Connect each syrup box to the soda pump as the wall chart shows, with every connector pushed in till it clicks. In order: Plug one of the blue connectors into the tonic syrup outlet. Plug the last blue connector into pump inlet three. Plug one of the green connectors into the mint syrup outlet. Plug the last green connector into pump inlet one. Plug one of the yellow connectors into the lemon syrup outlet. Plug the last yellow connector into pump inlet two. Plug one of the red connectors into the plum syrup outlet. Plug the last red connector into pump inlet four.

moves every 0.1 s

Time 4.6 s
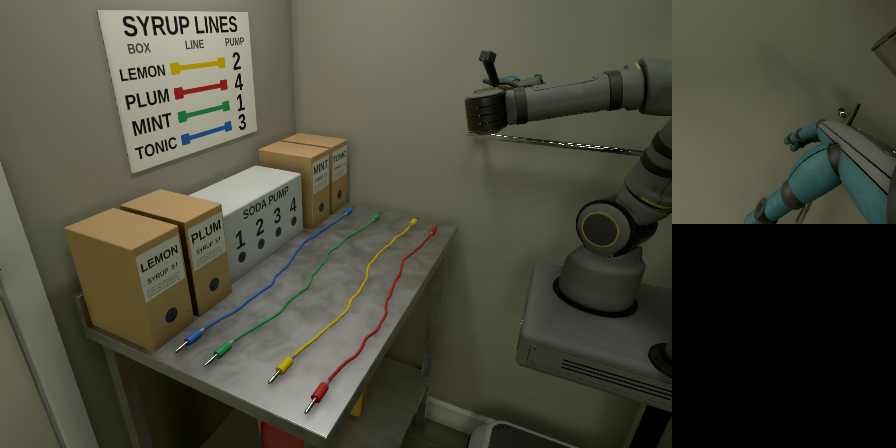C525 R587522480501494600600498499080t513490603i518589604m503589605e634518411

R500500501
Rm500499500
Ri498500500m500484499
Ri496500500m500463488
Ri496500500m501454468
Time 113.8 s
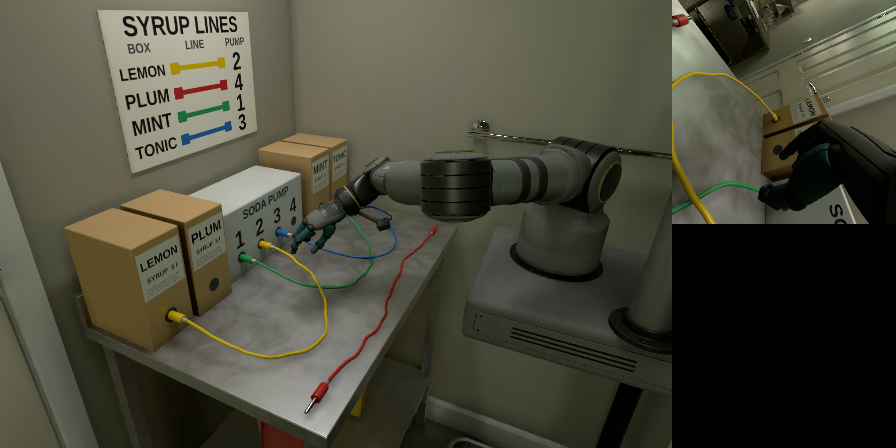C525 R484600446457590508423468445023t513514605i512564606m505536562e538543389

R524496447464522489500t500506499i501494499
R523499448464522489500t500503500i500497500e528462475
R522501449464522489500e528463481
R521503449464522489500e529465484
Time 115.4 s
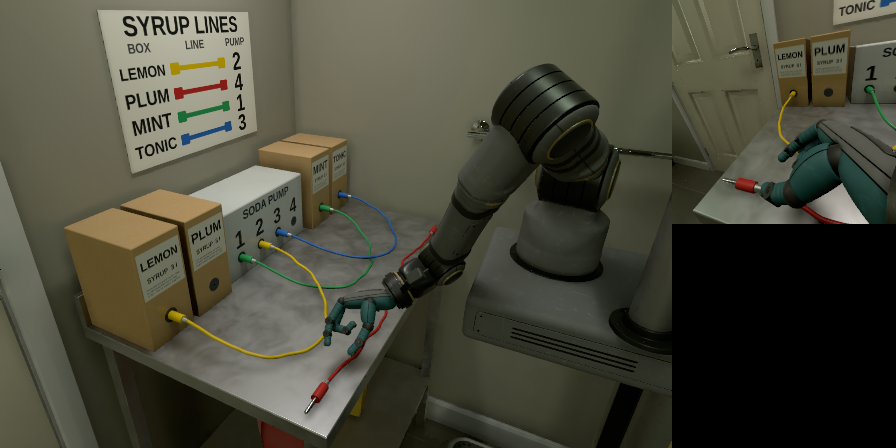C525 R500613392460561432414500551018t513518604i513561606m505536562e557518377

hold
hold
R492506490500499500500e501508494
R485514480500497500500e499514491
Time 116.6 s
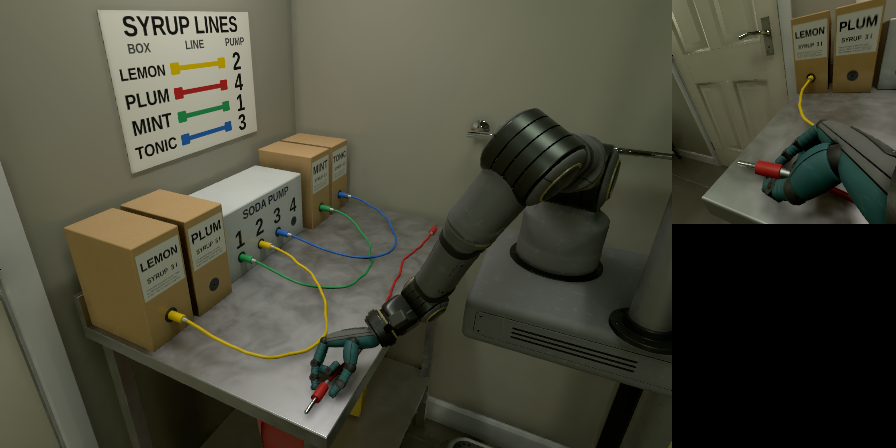C525 R494625381463562430412500547009t513523605i513552606m506536562e554529373

Rt500504500i501493500
Rt500504500i501493500
Rt500504499i501494498
Rt500512496i502487494m500500498
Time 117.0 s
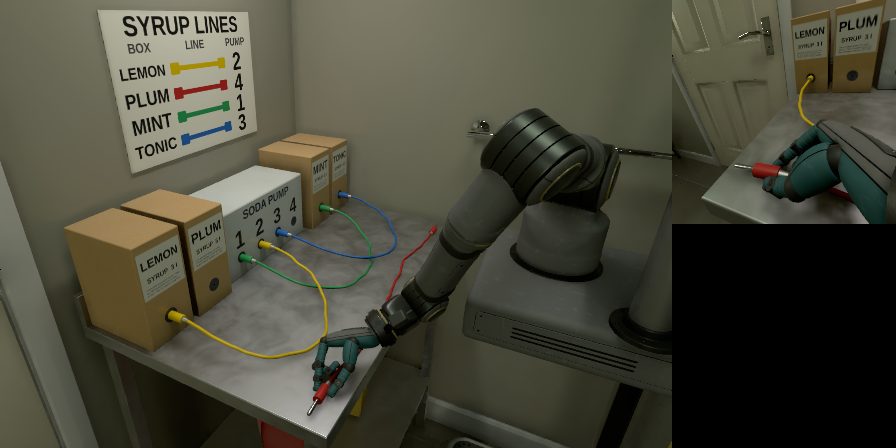C525 R494625381463562431412500547005t513524605i514548606m505536562e554529373

Rt501517494i503483492m500500497
Rt500512497i501490496
Rt500509497i499492497m500500497
Rt501509498m500500497
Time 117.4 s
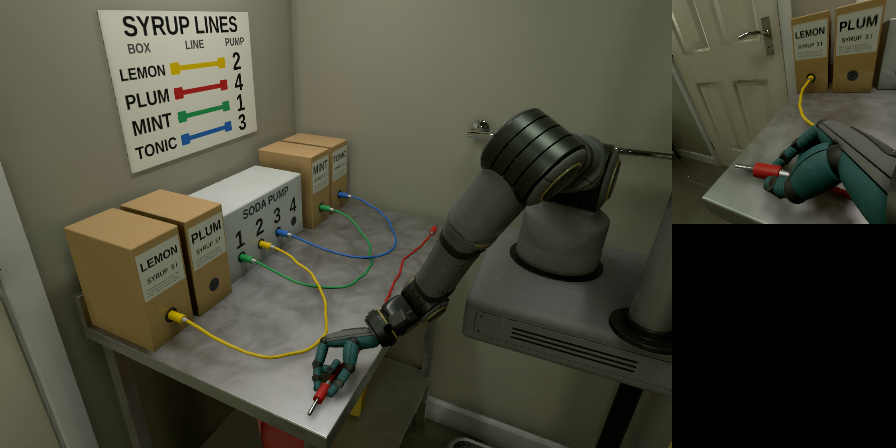C525 R494625381463562431412500547005t513524604i513548606m506536559e554529373

hold
Rm500500497
hold
hold
R500494501m500500498
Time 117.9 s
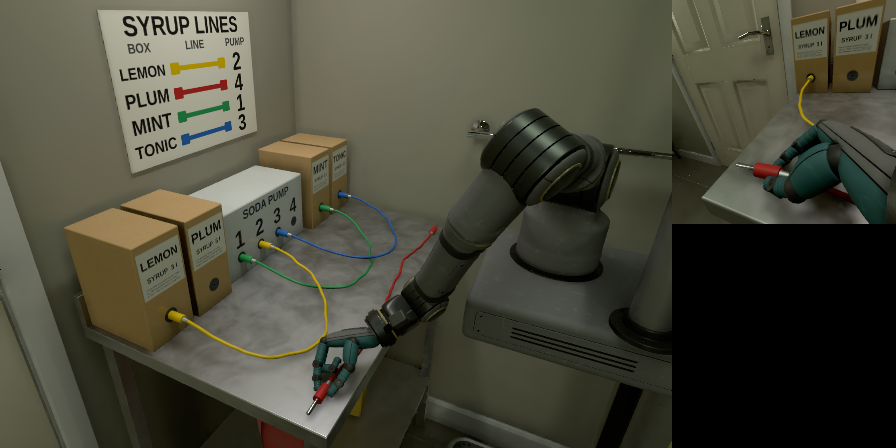C525 R494625381463562431412500547005t513524605i513548606m506536555e554529373

R499487503499501500500
R495479513498506499500e504481506
R490475524496512498500i501492497m500501499e503477510
R484476533494520497500e502475513
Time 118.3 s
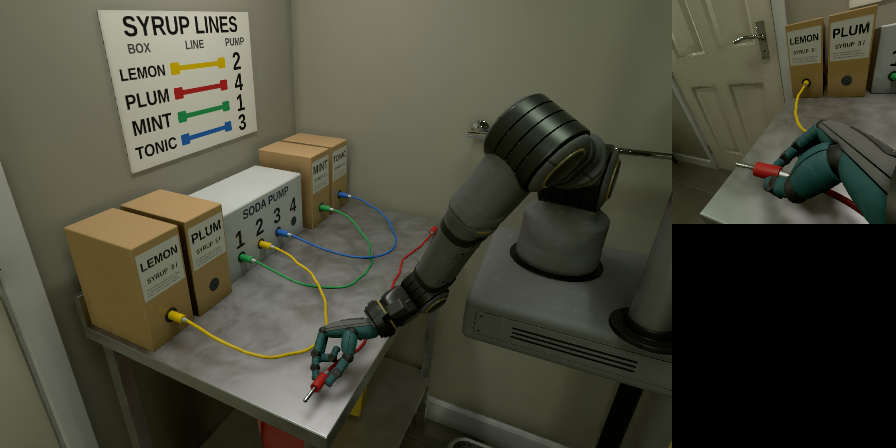C525 R492620384460561431414501551005t513524605i513548605m506537554e555524375

R481479538492528496500e502476514
R479484538491533495500e502478514
R478488538490535494500e503482511
R478491536490536494500t502511497i502490497
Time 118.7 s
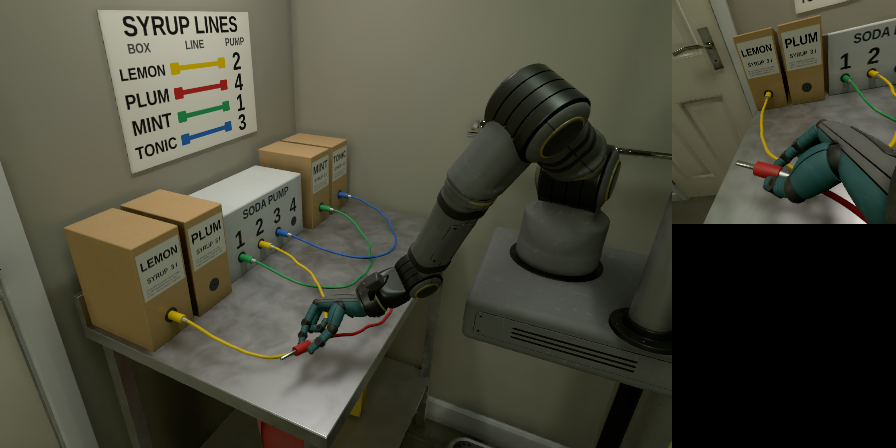C525 R486615396442557442435511575005t513525605i513548605m506537553e555517379

R477493535490536494500t502513496i502488496
R477495534490536494500t502515495i503486494
R476496534490536494500t502516494i503484493
R475498533490536494500t502518494i503482493
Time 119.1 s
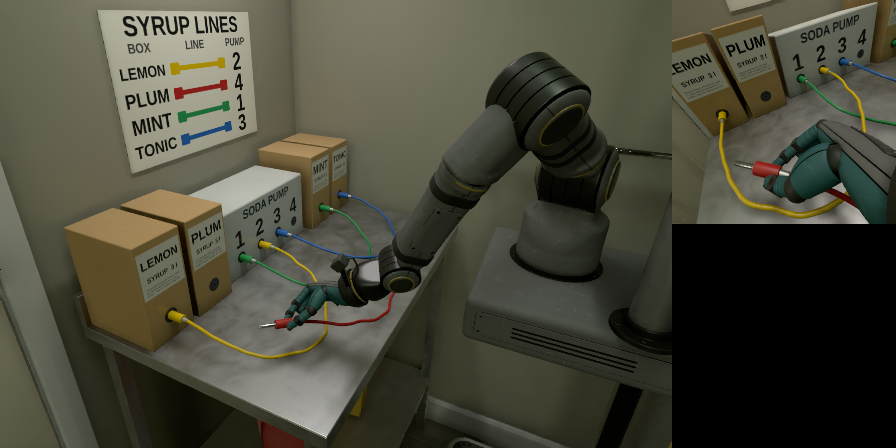C525 R478613408427556461469523592005t513525604i516548606m506537553e556515381

R474499534490537494500t502519493i501482492
R472501533490536494500
R468501531489536495500e511579454
R462500527489534495500e502589467
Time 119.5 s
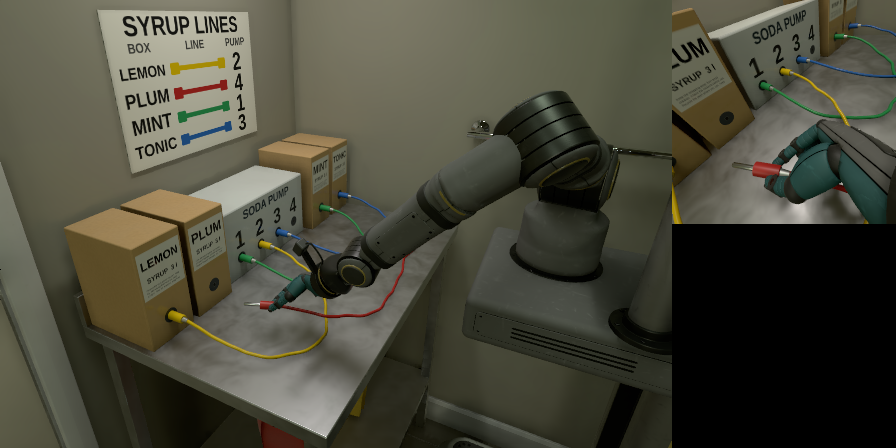C525 R469614420420559486509534593004t513526604i516548606m506537553e557528372

R460500527490533496500e487584490
R463503527493528495500e475564512
R468506525495522496500t505517494i501481491e471541523
R479505518497514497500e478524520
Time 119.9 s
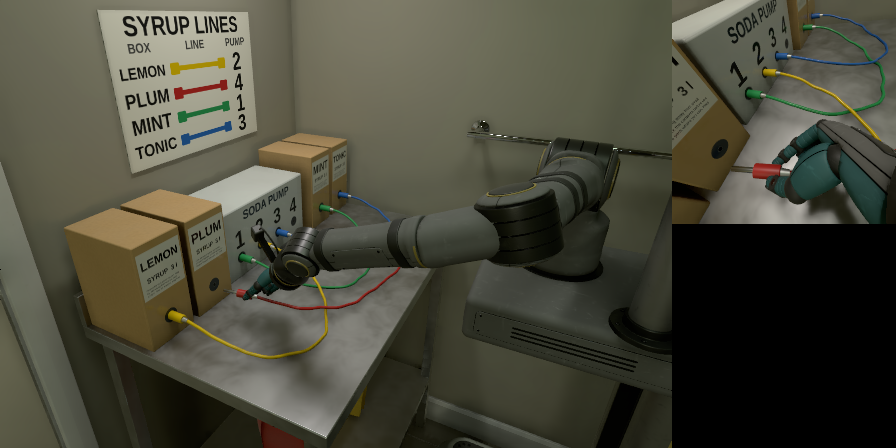C525 R457614429422562506539542582004t512526604i515548606m506537553e551550371

Rt505515495i501484493m500500499e488510512
R496501505t504510497i501490496
Rt503508498i501492497
hold
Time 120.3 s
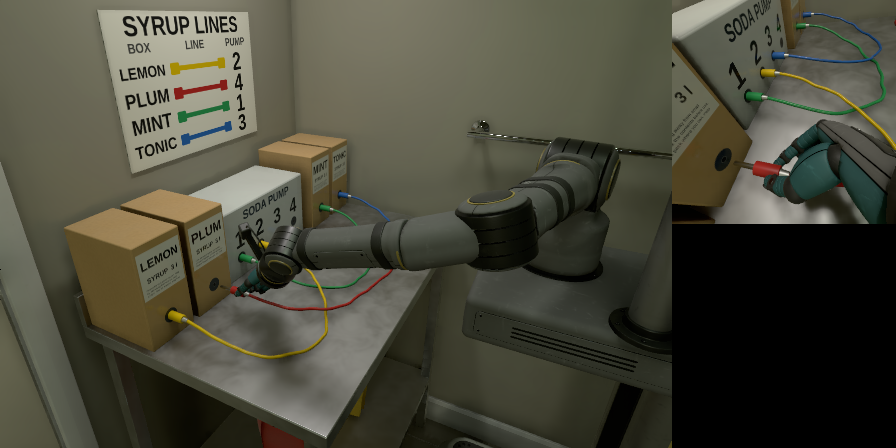C525 R454615431423563510545542579005t514525604i514549606m506537552e548553374

Ri501491497
hold
R497500502500501501500
R493500503
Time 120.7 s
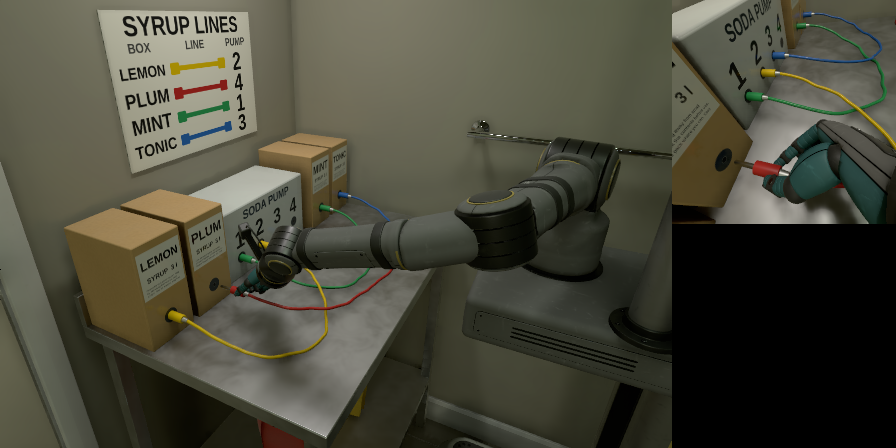C525 R454615432423563510545542579005t515525604i514549606m506537552e548553375

R491501505
R490500505500501500500
R491500505
R492499505
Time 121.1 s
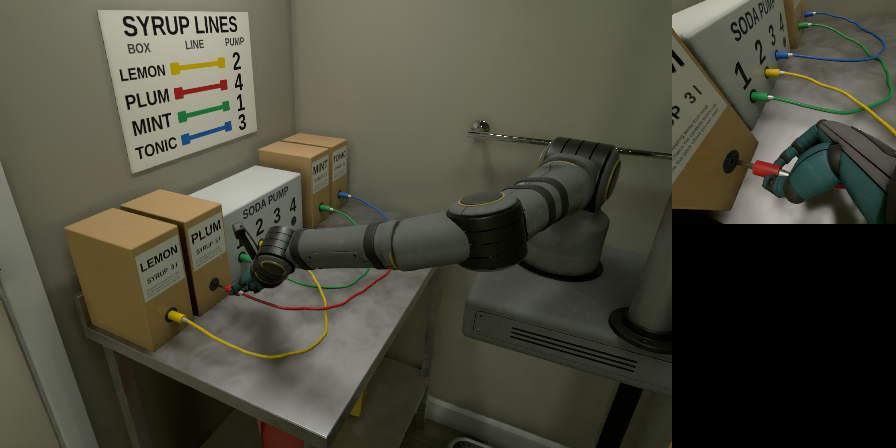C525 R451615433423563512546542578005t515525604i514549606m506537552e546554377

R492500505
R493500505
hold
hold
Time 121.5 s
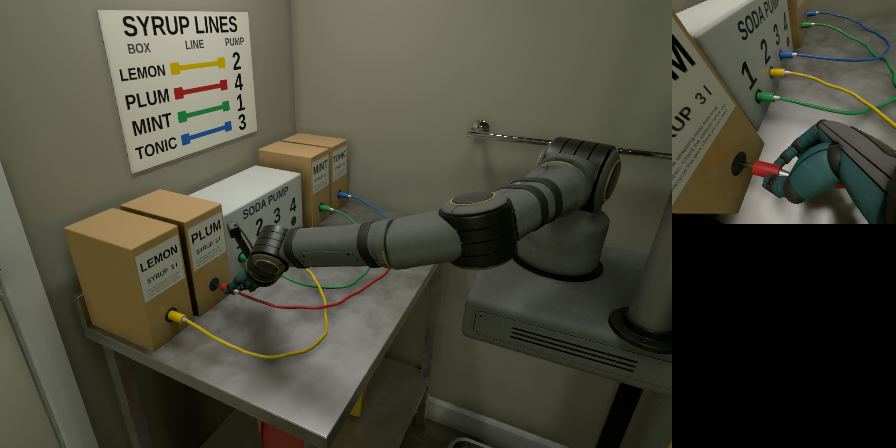C525 R448615434423563512546542578005t515525604i514549606m506537552e544555379

Rt500508498
hold
hold
hold
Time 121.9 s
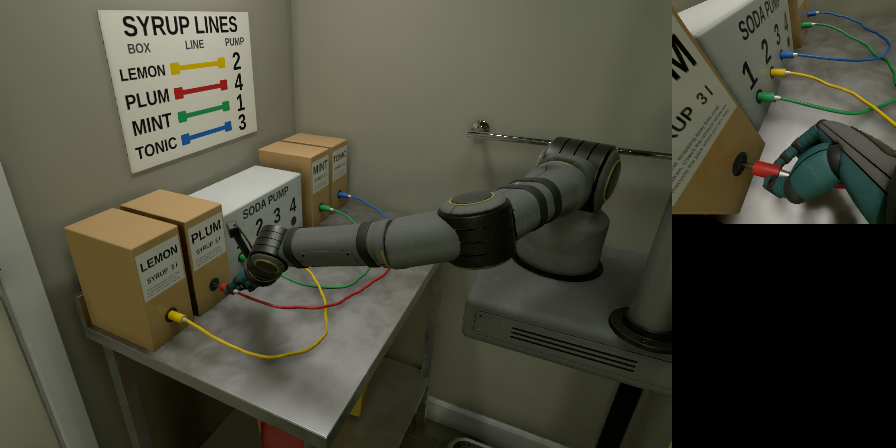C525 R448615434423563512546542578005t514525604i514549606m506537552e544555379

R498499502
R495499504t501506499i501494498
R495499504t500502500i500498500
R496499503t500499500i500501500
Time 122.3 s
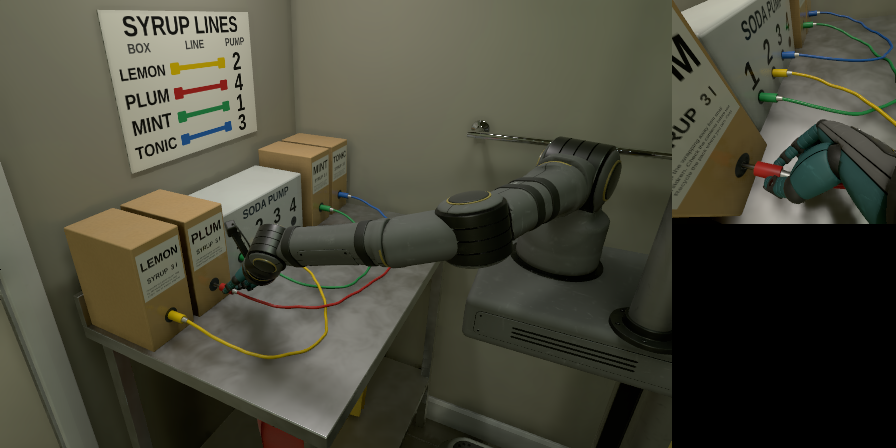C525 R447615435423563512546542578006t513524604i513550606m506537552e543555380

Ri500501500
R502500500500500501500t501498500i500502500
R509500495501499503500t501497500i500502500
R516501491503497505500t499503500i500498499m499499510
